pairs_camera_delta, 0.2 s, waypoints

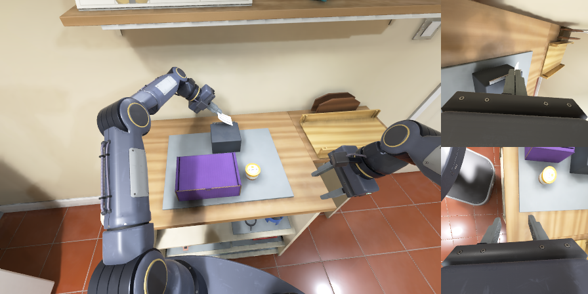R 274 101 536, -31 49 82, -16 -87 46, 53. L -8 -151 846, 70 41 58, 70 -52 -49, 0. Base. Camera 662, 0 -66 -75

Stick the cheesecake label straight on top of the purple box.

R: position x=+0 y=+0 z=+0 | L: position x=+0 y=-13 z=-15 rotation rx=-0.1 ry=+0.1 rz=+0.4 | base forward=+0 left=+0 turn_left=+0.0
